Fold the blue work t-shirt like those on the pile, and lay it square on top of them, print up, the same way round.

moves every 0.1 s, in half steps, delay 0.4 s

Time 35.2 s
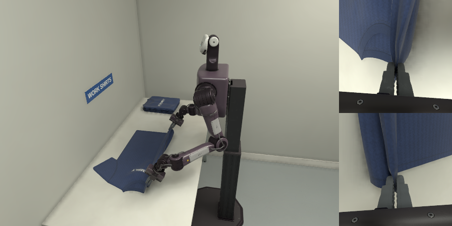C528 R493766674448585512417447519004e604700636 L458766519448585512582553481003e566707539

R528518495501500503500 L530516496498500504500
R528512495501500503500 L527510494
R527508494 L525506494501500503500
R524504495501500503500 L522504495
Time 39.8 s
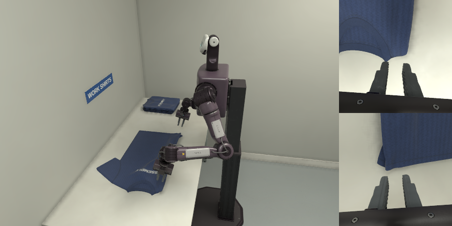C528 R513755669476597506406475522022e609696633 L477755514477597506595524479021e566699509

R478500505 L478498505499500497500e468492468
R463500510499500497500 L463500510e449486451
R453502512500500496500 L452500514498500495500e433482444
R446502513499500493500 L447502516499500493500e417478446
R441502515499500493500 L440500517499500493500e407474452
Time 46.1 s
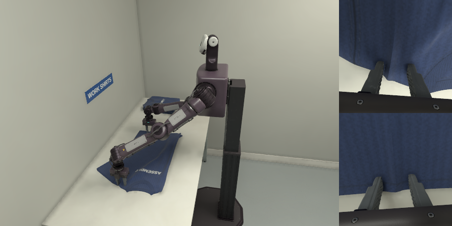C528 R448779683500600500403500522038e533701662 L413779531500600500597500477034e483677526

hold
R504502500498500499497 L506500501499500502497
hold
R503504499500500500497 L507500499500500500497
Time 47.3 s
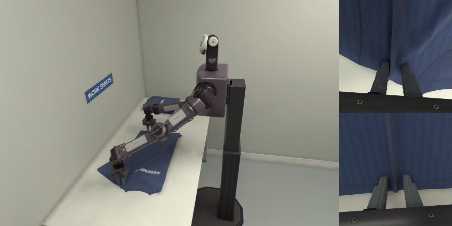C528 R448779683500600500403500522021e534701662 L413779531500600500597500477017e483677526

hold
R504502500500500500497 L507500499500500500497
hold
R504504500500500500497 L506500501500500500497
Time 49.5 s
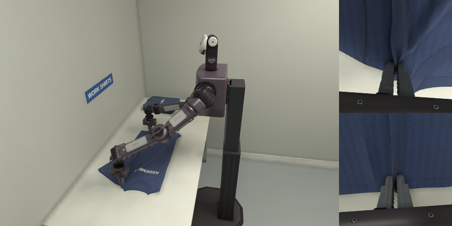C528 R449778683500600500403500523005e535702662 L414777531499600500598501478005e485679522

R532462497501500503500 L535462491501500503500
R535460496501500503500 L537460490501502503500
R537458495501500503500 L537456490501500503500
R542456495500500504500 L539454491500500504500
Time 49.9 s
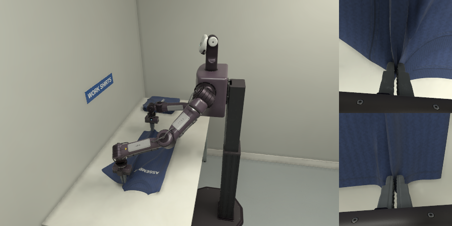C528 R454771682497600501403497523004e543705659 L419771530497600500597503478004e492681512

R543456493500500504500 L542454490502500505500e526480450
R543456491500500504500 L543452491e523464444
R545454492501500503500 L546450490501500503500e521454444
R547452493501500503500 L546452490500500504500e523448444
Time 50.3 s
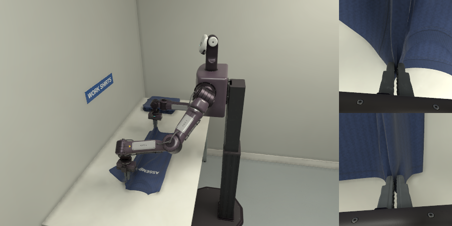C528 R461762681494600502403494522004e552708656 L426762527494600501597506478004e500682502

R547452493500500504500 L546452490502500505500e522440446
R547454493502500505500 L548452491503500503500e523432449
R548454491e539500487 L548452491503500503500e520426454
R546454490500500504500e535498485 L548452491500500504500e524426460
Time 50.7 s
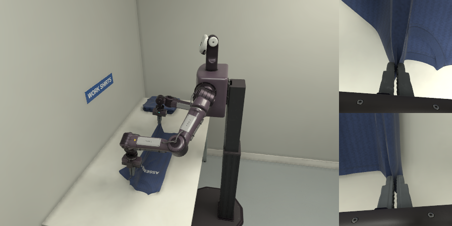C528 R470752679491600502403491522004e561710651 L435752525491600502597509478004e506675490

R545456492500500504500 L548452491500500504500
R547458493501500503500 L546454490503500503500
R545458492501500503500 L542456490503500503500
R543460493500500504500 L541458492500500504500
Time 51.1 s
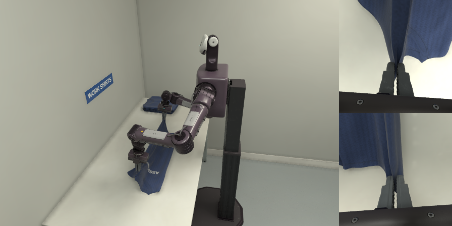C528 R481741676488599503403487522004e570710646 L445741523487599503597513478004e512660478

R540462494500500504500 L539460491500500504500
R540464494501500503500 L538462493503500503500
R537466495501500503500 L536464494503500503500
R533470495501500503500 L534468493
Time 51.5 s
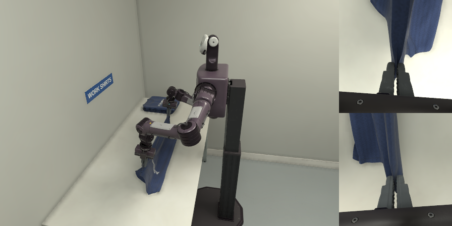C528 R490732674484599504404484522004e578709641 L455732520484599504596516478004e519644471

R530474496501500503500e523494497 L529472493501500503500
R526478496e524496506 L526476496
R521482496499500502500e520498509 L521478496501500503500
R513488499e510498507 L512486499499500502500
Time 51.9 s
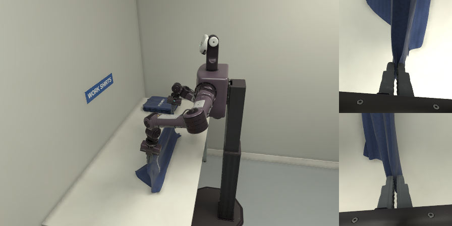C528 R499724672482598504404481522004e583708637 L464724519482598504596519478004e526626469

Re503500503
L502500501
hold
hold
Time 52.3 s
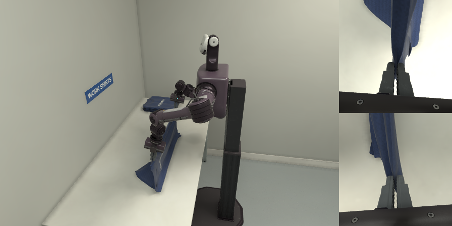C528 R504719671480598504405480522004e588706637 L469718517480598505595520478004e531615470

hold
hold
hold
hold
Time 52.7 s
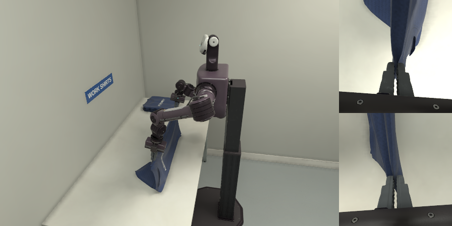C528 R504718671480598504405480522004e589706637 L469718517480598505595520478004e532615470

hold
hold
hold
hold
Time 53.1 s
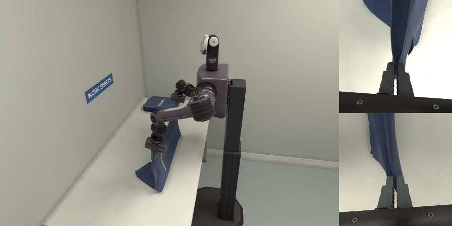C528 R504718671480598504405480522004e589706637 L470718517480598505595520478004e532615470

hold
hold
hold
hold
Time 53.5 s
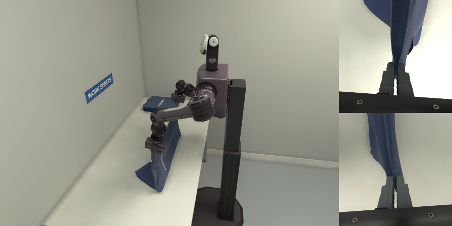C528 R504718671480598504405480522004e589706637 L469718517480598505595520478004e532615470

hold
hold
hold
hold
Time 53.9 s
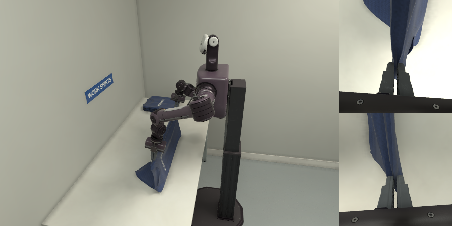C528 R504718671480598504405480522004e589706637 L469718517480598505595520478004e532615470

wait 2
L502498501
R497502503 L495500502
R489504506501500498500 L487502505500500500500
R482506507 L482504505499500497500
R479506508501500498500 L482506507
R480510506499500497500 L480510506499500497500
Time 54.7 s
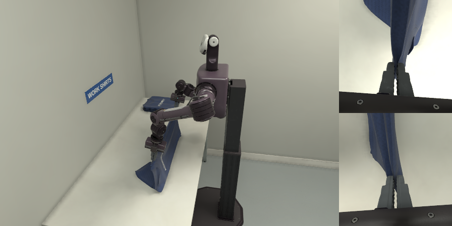C528 R504718671480598504405480522004e589706637 L469718517480598505595520478004e532615470

R480512506 L478510505499500497500
R477514507499500497500 L477512507499500497500
R474516508 L477516507
R472522509499500497500 L473522507499500497500
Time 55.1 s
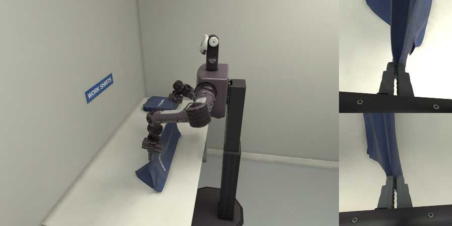C528 R500720672482598505404482522004e585708640 L465720518482598504596519478004e528621469

R472526509499500497500 L470524509497500497500
R469530510499500497500 L469530510497500497500
R469536510499500497500 L470534509497500497500
R469540510500500496500 L470538509e470554524
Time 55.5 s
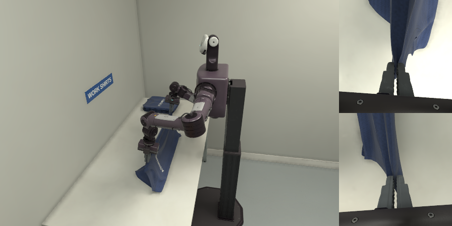C528 R494724673484599503404484522004e579709642 L459724520484599504596516478004e523633469

R469542510 L469542510499500497500e464538526
R469544510499500497500 L467544510499500497500e461532529
R467546510499500497500 L467546510497500497500e460530530
R465548511500500496500 L467546510497500497500e462530531
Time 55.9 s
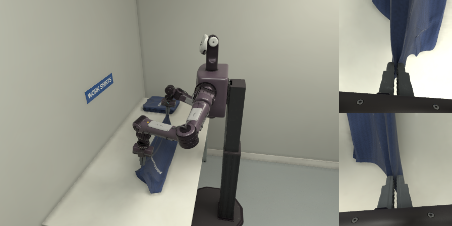C528 R486732675488599502403488522004e573710645 L451731521488599503597513478004e517650473

R465546511500500496500 L465544511499500497500e465532535
R466546511499500497500 L465546509500500496500
R467548510499500497500 L467546510500498496500
R467550510500500496500 L467548510499498497500
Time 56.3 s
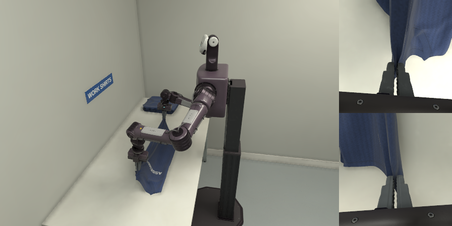C528 R479742677491600502403491522004e568710648 L444742523491600502597509477004e509658478

R467548510500500496500 L465548509497500497500
R467548510499500497500 L467548510
R467548510499500497500 L467546510499500497500
R469544510499500497500 L468544508499500497500
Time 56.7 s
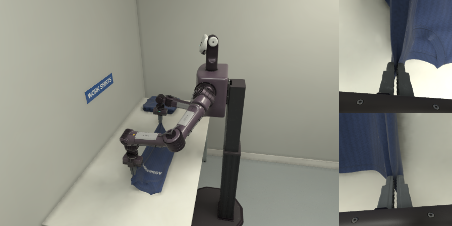C528 R470753679495600501403495522004e560710652 L436753525495600502597506478004e502665486

R469540510499502497500 L470540509497500497500
R470536509499500497500 L470534509497500497500
R472530509499500497500 L472530509499500497500
R473526507499500497500 L473526507499500497500
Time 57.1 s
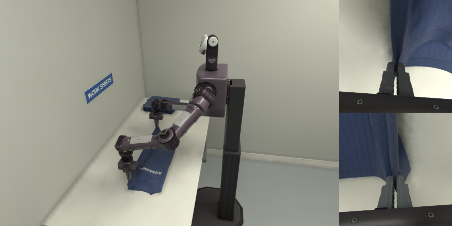C528 R463764681498600500402498522004e552708656 L427764527498600501597502478004e495670497

R475524506501500498500 L475522506499500497500
R480518506501500498500 L480516506
R484510506499500497500 L479506504e468488582
R487506505 L483502503497500501500e467480595
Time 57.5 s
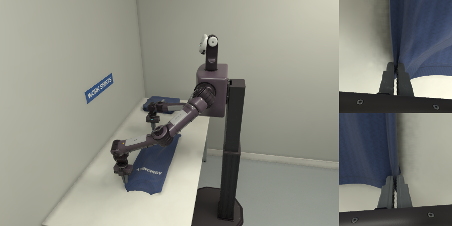C528 R455772682501600499403501522004e543705659 L420772529501600500597499478004e487673509

R489506506 L496510518498504499500e482492564
R489504504501500498500 L497510521e506516511
R490502502 L502502501499498497500e520530480
R488502503 L493492482499496497500e510516491
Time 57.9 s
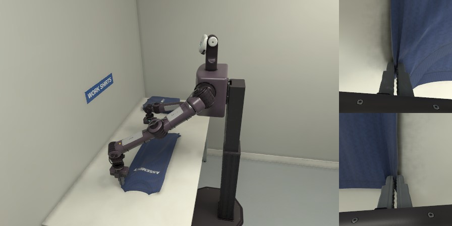C528 R450776683503600499403503522004e536702661 L414776529502600500597498478004e480672525

R486502502498500499500 L490496487499496497500e494492513
R489500504 L497500503499498497500
R497500503
L505496502
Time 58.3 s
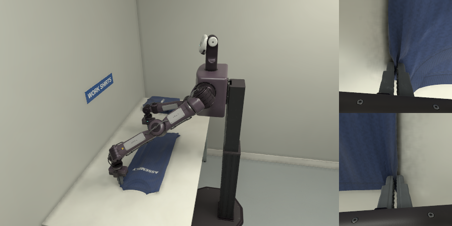C528 R448777684504600499403504522004e531699662 L412777531503600499597497477004e480674530

hold
hold
hold
hold
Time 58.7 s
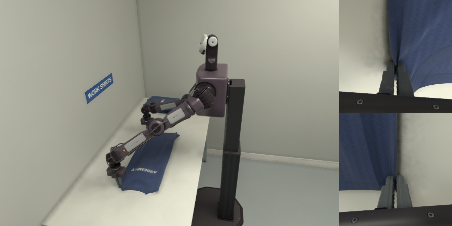C528 R445777685505600498403505522004e527697663 L410777531505600499597494478004e479672532

R504498502500500500520 L506496501500502500520
hold
hold
hold
hold
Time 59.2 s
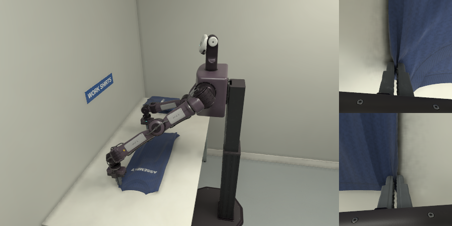C528 R445777685505600499403505522004e527697663 L410777531505600499597495478004e479672532

hold
hold
hold
hold
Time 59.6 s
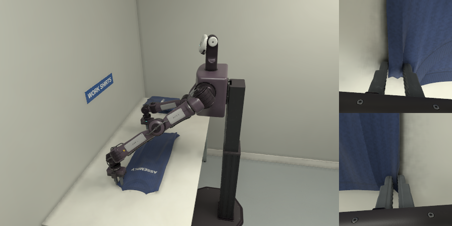C528 R445777685505600499403505522015e528697663 L410778531505600499597495477024e479672532

R502498501502500501500 L504494500499498502500
R500496500502500505500 L502492501500498504500e509514489
R495494502502500510500 L497490501502500510500e521528478
R490492502503500512500 L497488503502500514500e522528475
R485488504504500515500 L489484504503500517500e521522477
R481486504503500517500 L483482508503500517500e518518480
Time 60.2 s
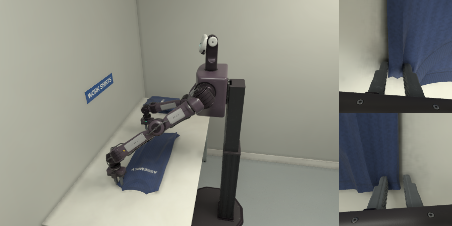C528 R445777685505600499403505522024e528697663 L410777531505600499597495478024e479672532

R474480508503500519500 L478478510505500518500e514514484
R474476508503500519500 L476474509505500518500
R478462505503500517500 L480462506504500515500
R485450504503500512500 L488450503503500512500
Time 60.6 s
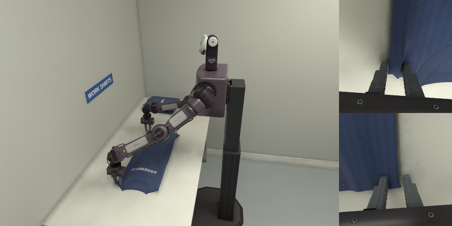C528 R443776685496600502403496523024e531699663 L407776531495600501597505478024e485679525

R499440502502500510500 L499438502502500510500
R512434499 L513432499502500505500
R524432495500500500500 L525430498
R528438495499500497500 L530438496499500497500
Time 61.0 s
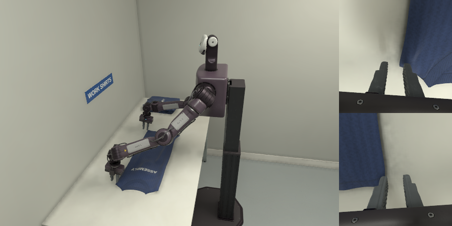C528 R437770687483598504404482522024e534701662 L402770533483598504596517478024e489682520

R521466496 L521462496
R507490499
hold
hold
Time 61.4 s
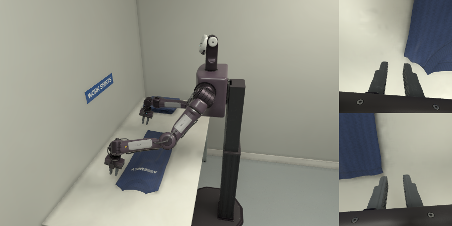C528 R438756686479598505405478522024e538703660 L403756533478597505595522479024e494684513

B500500501
B500496510
B500491525
B501485541
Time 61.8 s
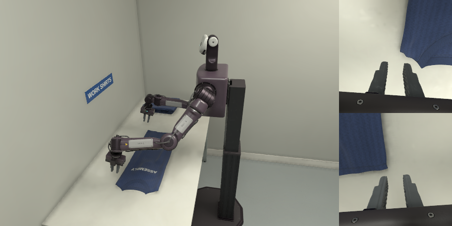C528 R441752685480598505405479522024e539704659 L406752532480598505595521479024e495684512

B502481553
B502477562
B502476567
B503476568
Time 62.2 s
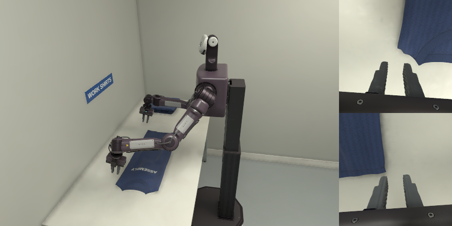C528 R438752682480598504404479519024e538704660 L408752528480598504596521482024e498684511

B503477564
B502480556
B501484544
B501489530
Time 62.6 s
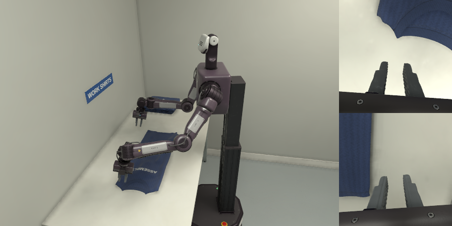C528 R424752666479598500402479501024e527704662 L424752508479598500598521500024e515684508

B500495514
hold
R502498501
hold
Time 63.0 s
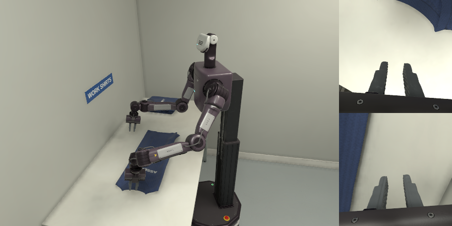C528 R415752648480598497403479484024e516704662 L441752493479598497596521516024e531684508

hold
hold
hold
hold
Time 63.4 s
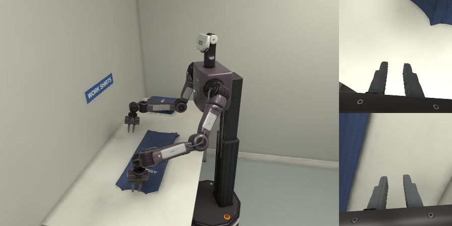C528 R414752645480598496404479482024e515704662 L444752491480598496596521519024e533684508

Re490496509
hold
Re484492512
hold
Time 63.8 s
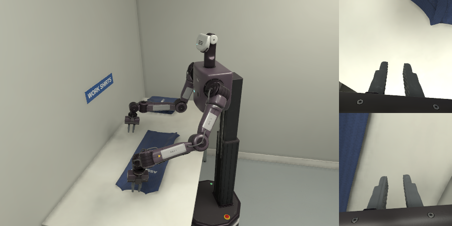C528 R414752646480598496404479482024e515704662 L444752491480598496596521519024e533684508

Re480490515
R502498501500500500532 L505498504500500500532
R504498502498506499500e483492508 L507498514500496500500
R507500499499512497500e490496502 L511498525501492498500
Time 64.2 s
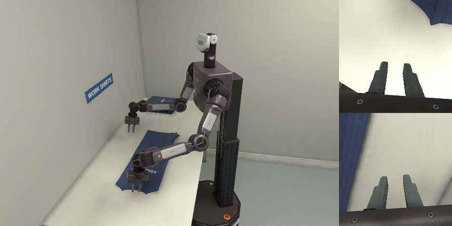C528 R414752645479598496404479482024e514704664 L444752491480598496596521519024e533684508

R505498498499516497500 L513498534501490498500
R506498496497518497500 L513498539501490498500
R506498496496522498500 L515498544502488496500
R508500492498524499500 L518498548502486496500
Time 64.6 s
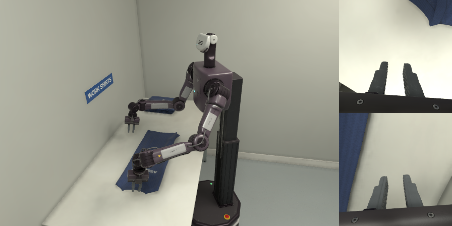C528 R414752645480598496404479484024e511702666 L444752492480598496596521520024e534685509

R509500491499524497500 L518498552503486497500
R509500491498526495500 L520500553503484497500
R509500491497526497500 L518500552502484496500
R509500491497524497500 L516498549502486496500e493486486
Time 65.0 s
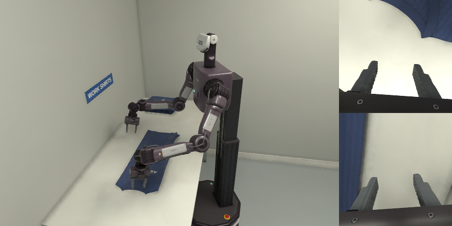C528 R415752644481598498402481498056e512703665 L447752500482598495594519528056e535688512

R509500489497524497500 L517498551503486497500e490456449
R508500486497528497500 L524500554504484495500e488448449
R509500484497532497500 L528502561504482495500e483456464
R510500483497534497500 L529502563502480495500e479464478
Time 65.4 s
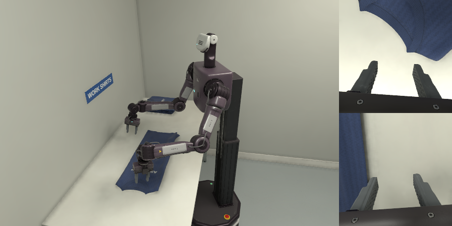C528 R416752642483599500403484517056e512703664 L451752511485599495591516539056e536692517

R513502482498534495500 L530502566502478495500e474470489
R513502482498536495500 L529502568504478495500e474474495
R512502479497536497500 L531502568505480494500e471478500
R511500476495536496500 L531502568505480494500e469480506
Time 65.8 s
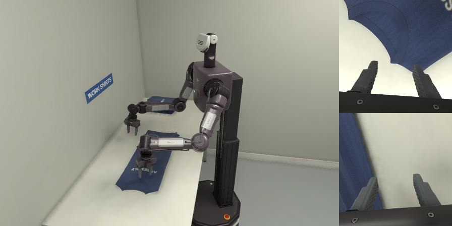C528 R418752639486599501408487538056e512703662 L455752523488599495585513550056e535683507

R511500476496536494500 L528502569504478495500e469484510
R512502477498536495500 L528504569504478495500e469488515
R513504475497536497500 L528504569502478495500e470490519
R513504475495536496500 L529504568502478495500e469490521
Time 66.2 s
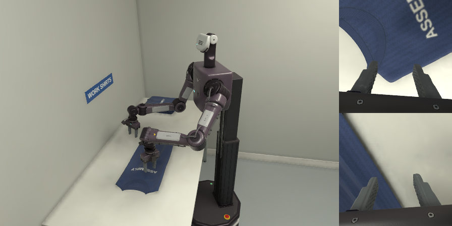C528 R420753634490600502422491562056e512703660 L461753538492600496577508564056e530678505

R513504475496536494500 L530504566504480495500e470488519
R511504474498536495500 L528504565503480497500e467486520
R509502475497534497500 L527506562503480497500e468486523
R511506476499532497500 L528510561501480498500e469488526
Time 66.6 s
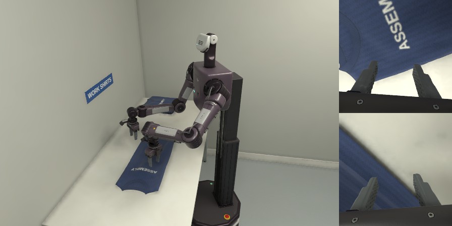C528 R422754628495600502442496581056e511702657 L467754553497600498565504576056e524675507

R511510474498532499500 L527512558500482500500e468488527
R511514474498532499500 L526516555500482500500e468488527
R511518474500530500500 L525518553500482500500e471490531
R510520474500528500500 L525520548500484500500e479500532
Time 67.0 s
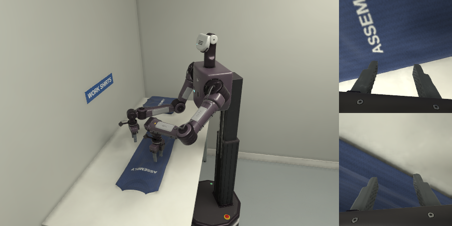C528 R424755623499600500466500594056e510701653 L473756567500600500552500585056e518672511

R510522474500526500500 L524522546502486501500e489512530
R507524475500526500500 L523522543502486501500
R509522475499524502500 L520518538500486500500
R507520479499520502500 L519518535500488500500
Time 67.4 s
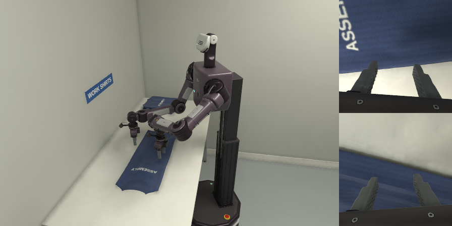C528 R426759617500600500490500600056e510700650 L478760579500600499540501592056e511670517

R508518482500518500500 L517516531500490500500
R507514484500516500500 L515514526500492500500
R505510489500512500500 L511508520500494500500
hold
